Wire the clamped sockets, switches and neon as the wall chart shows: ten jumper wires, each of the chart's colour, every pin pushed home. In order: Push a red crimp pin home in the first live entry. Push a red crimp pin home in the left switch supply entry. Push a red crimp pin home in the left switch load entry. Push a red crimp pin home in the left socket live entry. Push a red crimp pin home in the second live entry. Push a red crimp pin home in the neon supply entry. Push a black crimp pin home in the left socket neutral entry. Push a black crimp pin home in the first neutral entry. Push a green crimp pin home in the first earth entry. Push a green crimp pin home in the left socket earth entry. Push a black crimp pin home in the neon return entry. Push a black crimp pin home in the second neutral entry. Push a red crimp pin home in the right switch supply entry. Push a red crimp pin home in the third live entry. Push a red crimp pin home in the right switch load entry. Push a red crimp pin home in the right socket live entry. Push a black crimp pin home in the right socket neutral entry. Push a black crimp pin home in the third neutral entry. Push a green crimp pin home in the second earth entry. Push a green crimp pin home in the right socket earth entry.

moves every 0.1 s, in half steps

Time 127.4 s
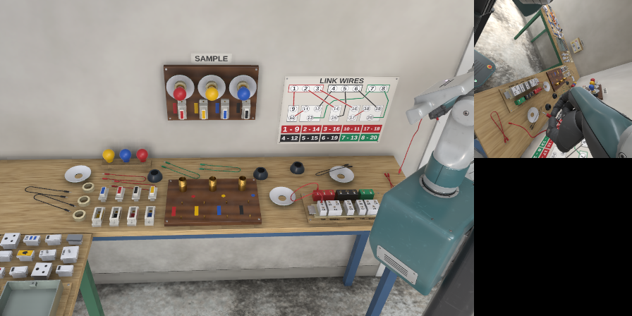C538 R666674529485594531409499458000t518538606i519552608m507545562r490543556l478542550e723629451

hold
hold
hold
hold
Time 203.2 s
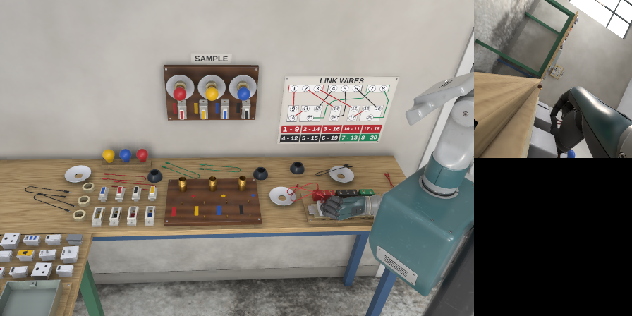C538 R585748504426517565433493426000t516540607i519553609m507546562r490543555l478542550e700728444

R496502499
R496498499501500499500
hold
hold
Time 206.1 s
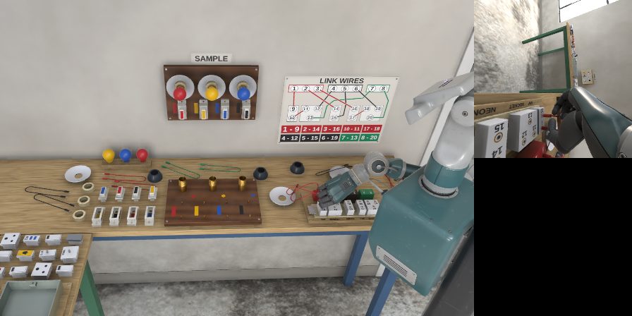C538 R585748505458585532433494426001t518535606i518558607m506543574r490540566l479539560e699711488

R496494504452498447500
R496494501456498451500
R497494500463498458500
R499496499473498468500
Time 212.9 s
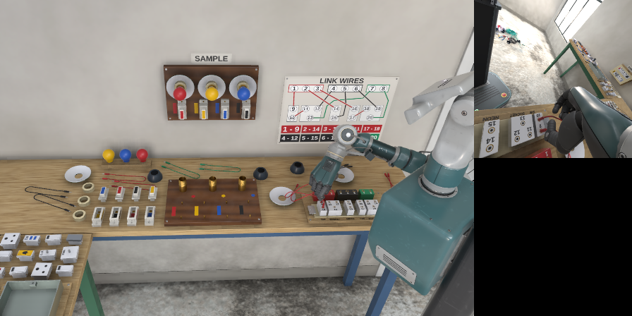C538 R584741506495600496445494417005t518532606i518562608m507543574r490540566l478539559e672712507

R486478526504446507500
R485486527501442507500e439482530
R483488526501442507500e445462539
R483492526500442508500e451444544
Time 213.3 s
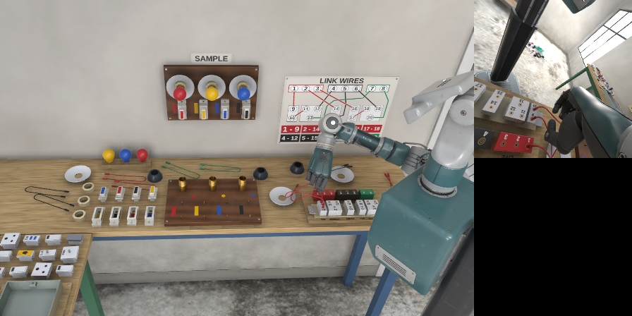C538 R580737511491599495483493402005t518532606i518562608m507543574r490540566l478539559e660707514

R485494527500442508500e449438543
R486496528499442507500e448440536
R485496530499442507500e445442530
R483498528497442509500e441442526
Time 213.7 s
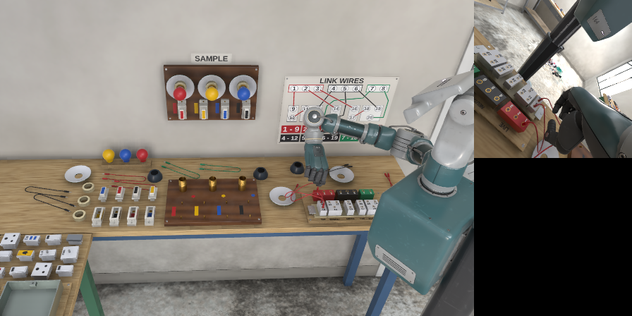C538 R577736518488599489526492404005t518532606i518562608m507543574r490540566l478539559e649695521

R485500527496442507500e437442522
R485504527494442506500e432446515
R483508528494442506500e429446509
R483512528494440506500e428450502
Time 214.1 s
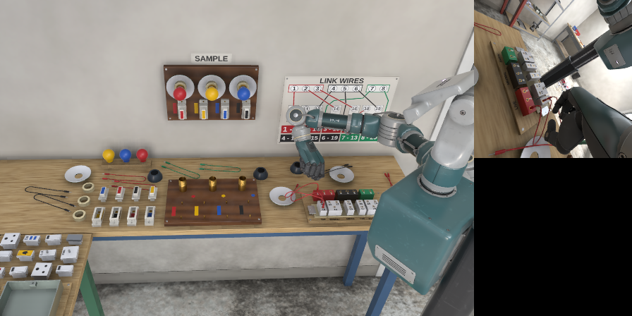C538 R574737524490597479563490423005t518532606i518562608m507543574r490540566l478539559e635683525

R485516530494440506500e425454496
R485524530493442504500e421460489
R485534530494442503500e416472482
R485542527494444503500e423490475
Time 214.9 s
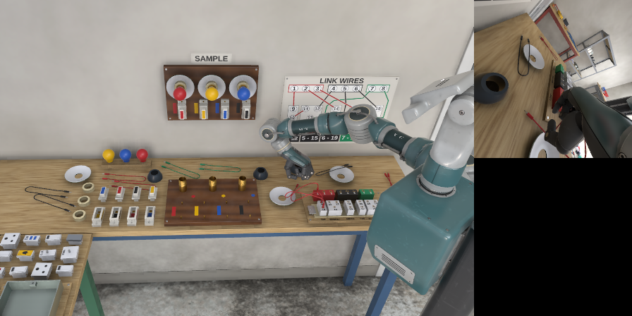C538 R569752535505594467598489484005t518532606i518562608m507543574r490540566l478539559e607675518

R500514497
hold
hold
hold
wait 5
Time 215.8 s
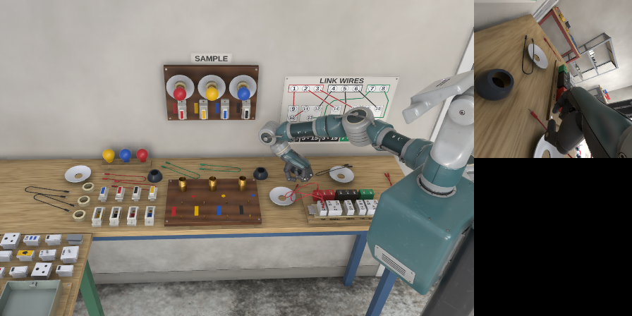C538 R568754535505594467598489485005t518532606i518562608m507543574r490540566l478539559e606677517

R503498497
hold
hold
hold
R500506500511504500500t500499500i500501500
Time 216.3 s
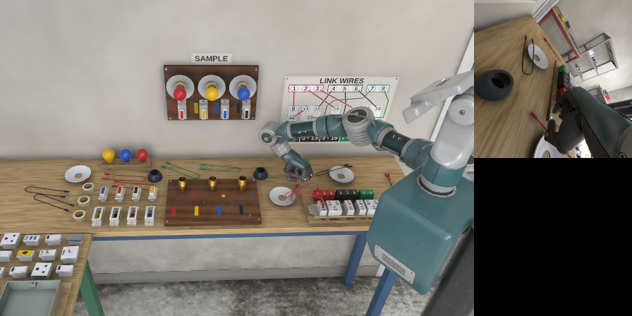C538 R569754535505594467598489485005t518532606i518562608m507543574r490540566l478539559e606677517

R501516504523508497500
R500528508532514493500
R499536510537516491500t500499500
R499536507530512493500
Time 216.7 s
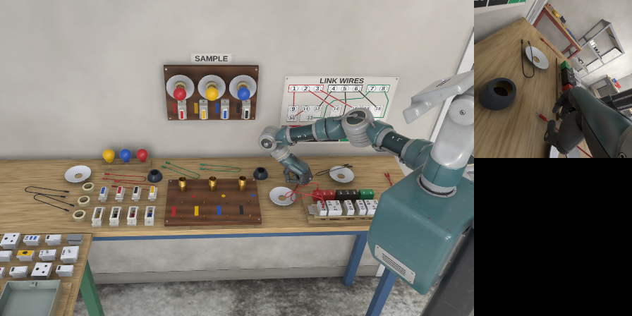C538 R569759537507598484597489476006t518532606i518562608m507543574r490540566l478539559e605678516

R501530504520508494500
R501520501
R501514499504502499500
hold
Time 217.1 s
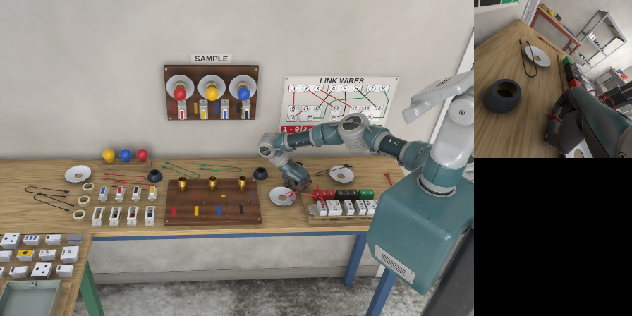C538 R569765539510599496595489470007t517531606i518562608m507543574r490540566l478539559e603681514

hold
Rt500499501
hold
Rt500502501i500497500
R501498496t500504501i500495500
R501494496i500495500
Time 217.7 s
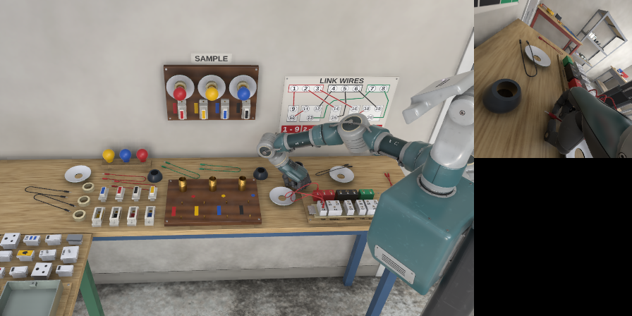C538 R569765539510599497595490470004t518533606i518560608m507543574r490540566l478539559e603681514

Rt500503501i501495500
R501496496t500502500i501495500
Rt500502500i501495500
Rt500502500i500495500
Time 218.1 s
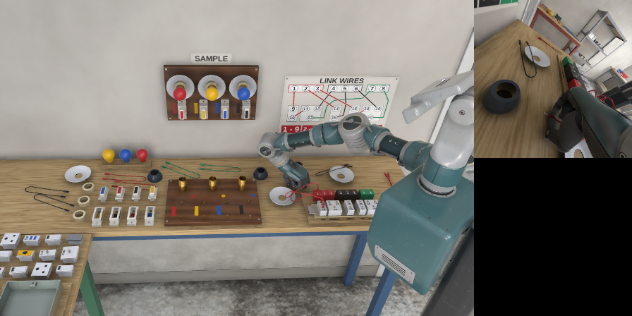C538 R569764539510599496595489470000t518536607i519554608m507543574r490540566l478539559e603681514

Rt500503497i500495497
Rt502515491i503485490m500500498r500501498l501501498
Rt504524482i506478481m500500497r500500497
Rt504527480i506476478m500500497r500500497l501501497
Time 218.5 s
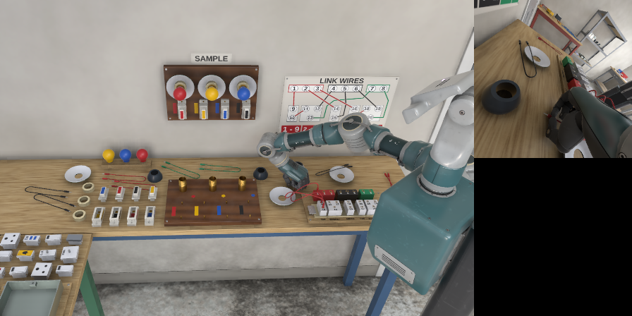C538 R569764539510599496595489470000t518537606i519552608m507543573r490540565l479539558e603681514

R501494496i506476479m500500497r500500497
R501488496m500500497r500500497l500500498
R500480497m500500497r500500497l500500498
R500472497t505527479i507475478m500500497r500500497l500500498
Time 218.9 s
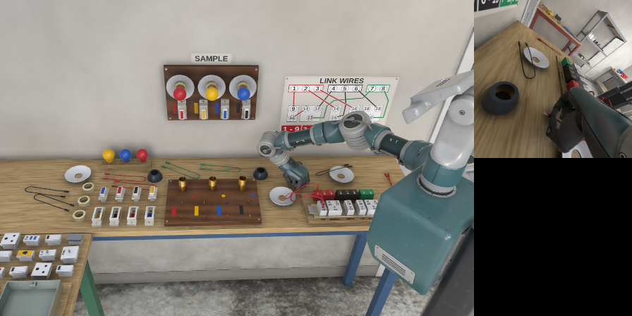C538 R569762539510599496595489470000t517538606i519552608m507543569r490540561l479540555e604679515

R500470497
R501472496m500500497r500501497l500501498
R501484496
R500492497
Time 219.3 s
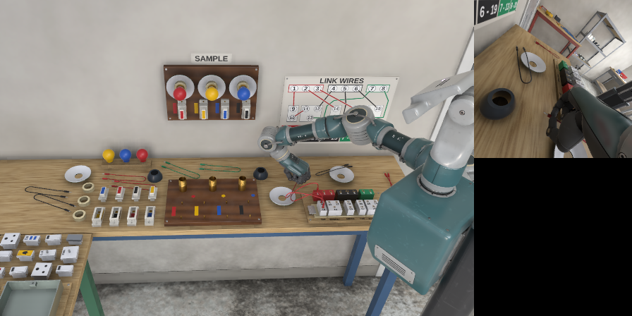C538 R569757539510599496595489470000t518539606i519552608m507543565r490541557l479541553e606675517

Ri507474477m500501498r499501499l500501498
hold
hold
Rm500501499r500502499
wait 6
R503504503
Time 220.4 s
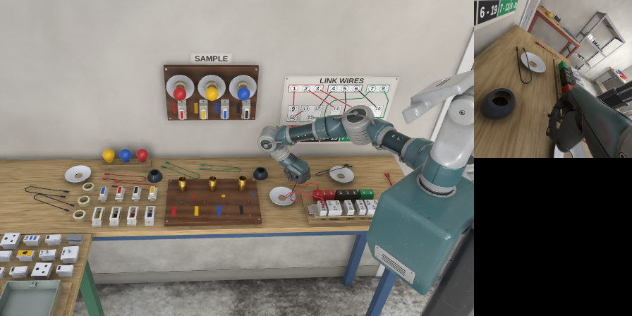C538 R569757539510599496595489470000t518539606i519552608m507545563r490543556l478542551e606676517

R504508507
R506514511
R509516514
R509520514
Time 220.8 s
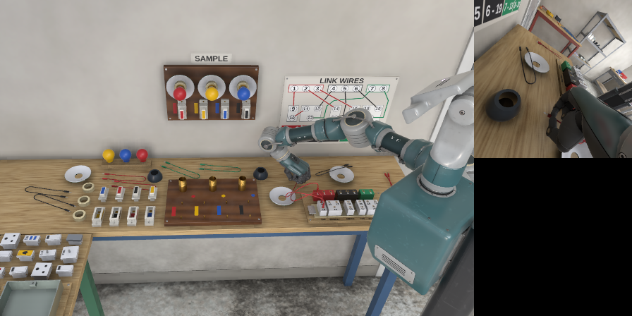C538 R570760542510599496595489470000t518539606i519552608m507545563r490543556l478542551e605678516

R509518511
R504514507
R503510503
R501506499
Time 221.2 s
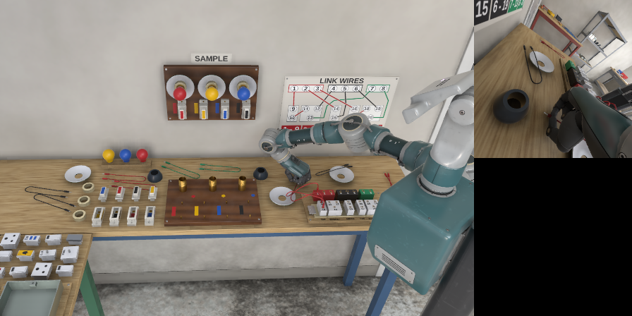C538 R571764544510599496595489470000t518539606i519552608m507545563r490543556l478542551e603681514

hold
hold
hold
hold
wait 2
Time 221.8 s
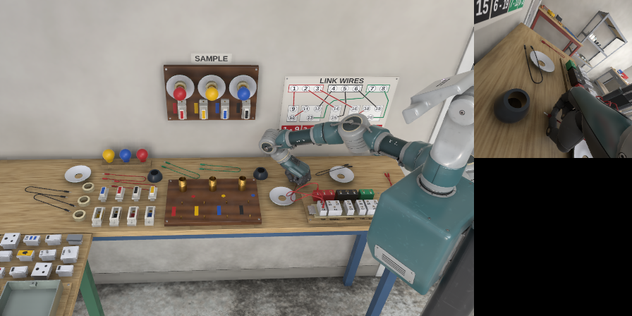C538 R571764544510599496595489470000t518539606i519552608m507545563r490543556l478542551e603681514

Rt503522484i505479482m500500502r500499501l500500501
Rt502509494i502494493m500499505r500498504l501499503
Rt500495499i499508499m499500507r500499506l501498507
Rt500492501i499511500m499499509r500498508l500498505
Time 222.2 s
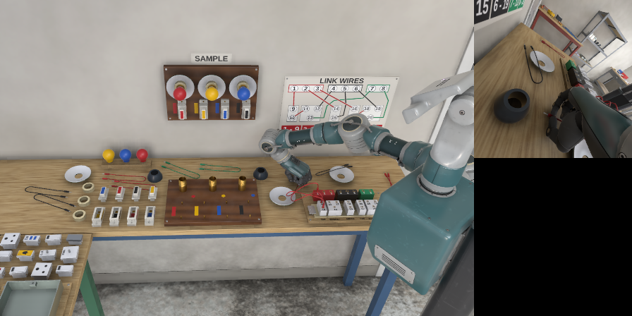C538 R571764544510599496595489470000t518539605i520555607m507544567r490542560l479540554e603681514

Rt500490502i498511501
Rt500495501i498505501l500500502
Ri499501500r500500502
hold
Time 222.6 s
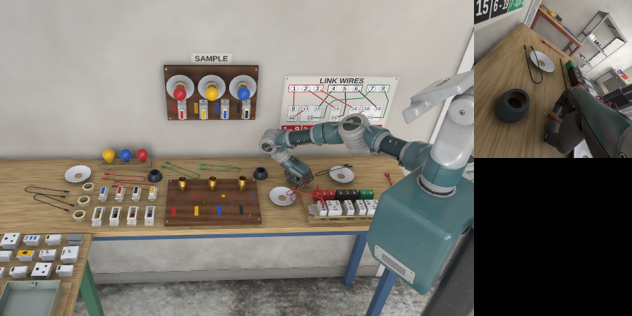C538 R571764544510599496595489470009t518530607i518564608m506544574r490540565l478540558e603681514

R501490496499500501500i500499500l500500501
R503480494496500501500
R504470493487502504500
R503466489476502507500l501500501
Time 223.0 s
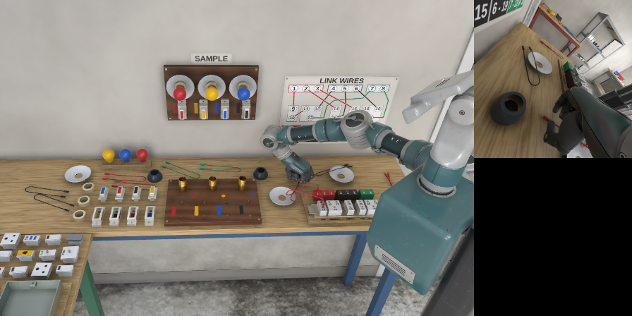C538 R572760544508599490595489470008t518530607i518564608m506544574r490540566l478539559e605679516

R500466486470504510500
R497470486470504510500
R498478487475502509500
R500486489483502506500
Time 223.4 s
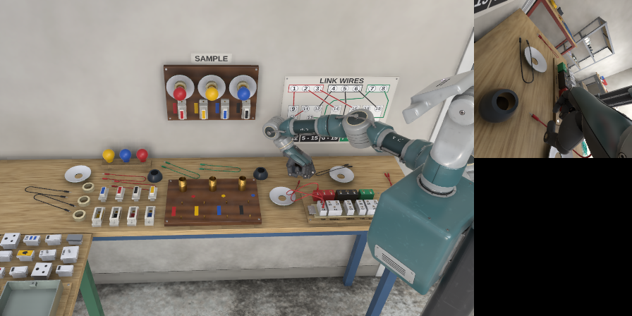C538 R571754541501595470595490470008t518530607i518564608m506544574r490540566l479539560e606679517

R500494492492502503500
R500496494496500501500
hold
R501498496
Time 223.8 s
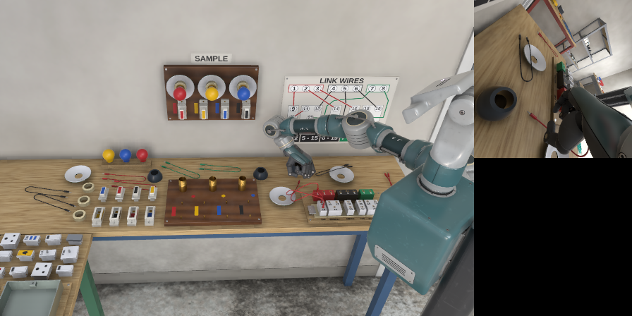C538 R570754540500594467595490470008t518530607i518564608m506544574r490540566l479539560e606679516

hold
hold
hold
R501498496501510499500
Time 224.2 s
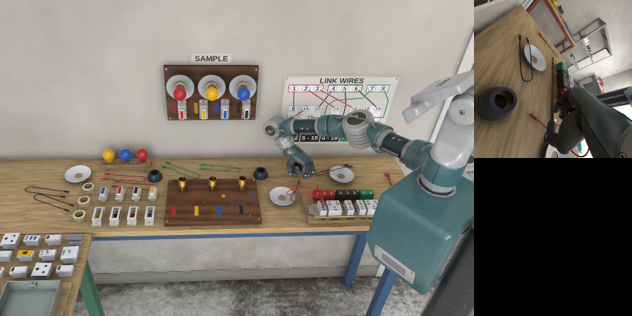C538 R571754540500594467595490470008t518530607i518564608m506544574r490540566l479539560e606679516

R501496496501522499500
R501496496500534500500
R503494497500542500500
R504494496500550500500
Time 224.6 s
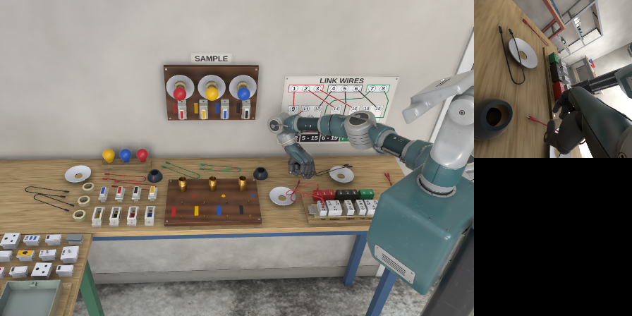C538 R570753540493595468586489449008t518530607i518564608m506544574r490540566l479539560e608680517

R503492494501556501500
R503492494500558503500
R501492496499556501500
R500492494499556501500
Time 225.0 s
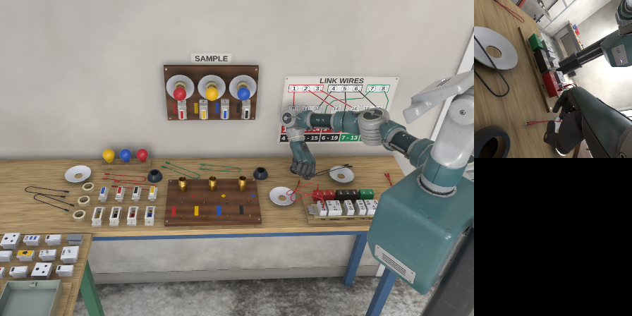C538 R570752541481595474558489420008t518530607i518564608m506544574r490540566l479539560e619680522

R500492494500556500500
R501492496500550500500e557492517
R501494496499542501500
R500496497500530503500
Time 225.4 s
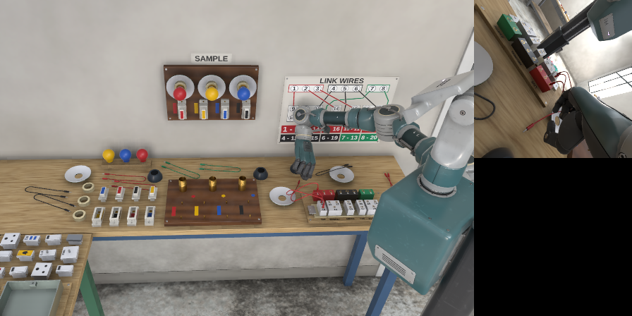C538 R570751541472595483523489403008t518530607i518564608m506544574r490540566l479539560e632678525

R500496497501520501500
R500498497500512500500
hold
R501498496500500500500
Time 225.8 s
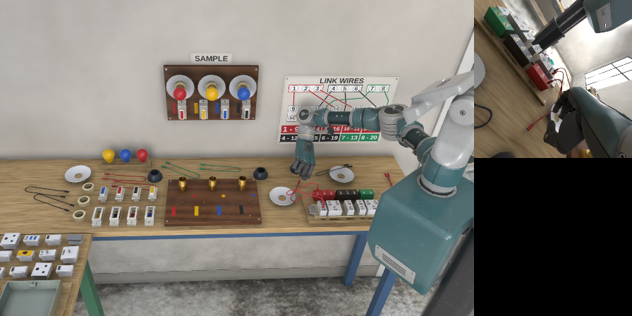C538 R570751541471594485516489402008t518530607i518564608m506544574r490540566l479539560e636678526

hold
hold
hold
hold
R500500497500490500500
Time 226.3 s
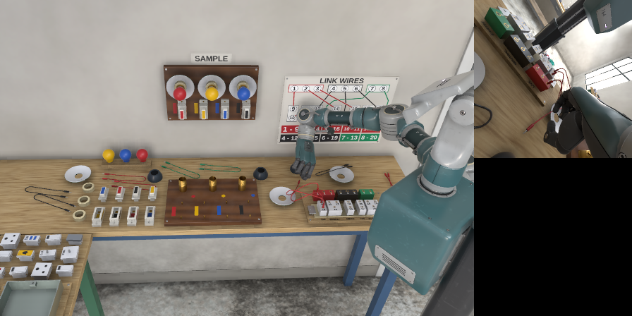C538 R570751541471594485517489402008t518530607i518564608m506544574r490540566l479539560e637678526

R500500497500478500500
R499500496501468499500
R499498496501462499500
R500498497500454500500
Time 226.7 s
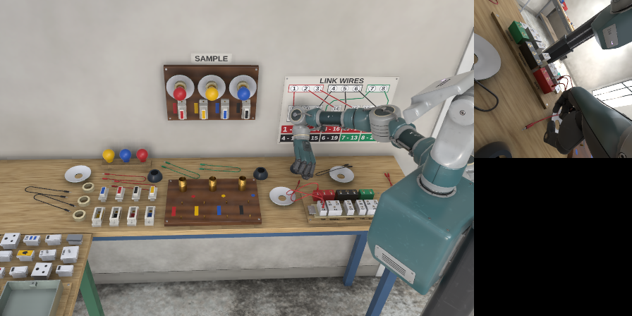C538 R570751541476594478540489409008t518530607i518564608m506544574r490540566l479539560e629678525

R500498497500448500500
R500498497501446499500
R501498496501448499500
R501500496501448499500
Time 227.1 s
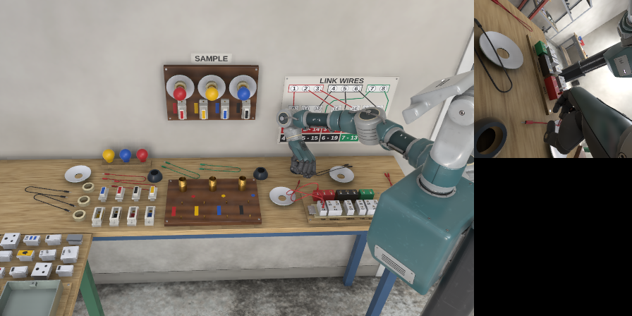C538 R571751540485594470572489431008t518530607i518564608m506544574r490540566l479539560e616679521

R501502496501446499500
R501504496501446499500
R501506496500448500500
R501508496500454500500
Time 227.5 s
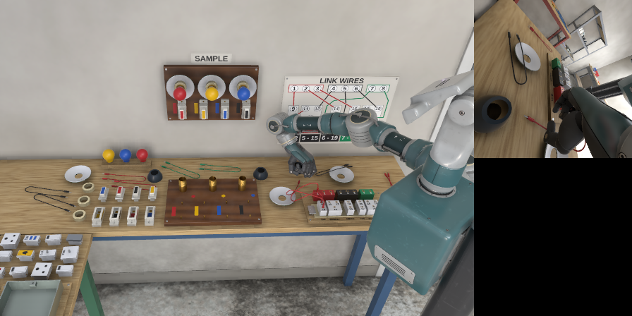C538 R571752540497594467592490463008t518530607i518564608m506544574r490540566l479539560e609678518

R501508496501460499500
R500508497501470499500
R499504496500480500500
R501502496
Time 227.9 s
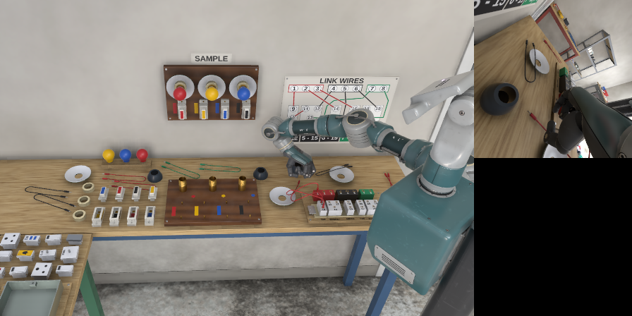C538 R571754540504594467598489481008t518530607i518564608m506544574r490540566l479539560e606678517

hold
hold
hold
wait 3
R500504497510500499500
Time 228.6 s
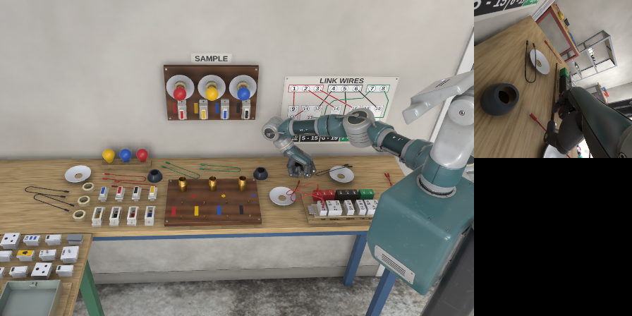C538 R572754540504594467598489482008t518530607i518564608m506544574r490540566l479539560e607678517

R499510499521500496500
R499516501531500494500
R497522503538500493500
R497528506540500491500
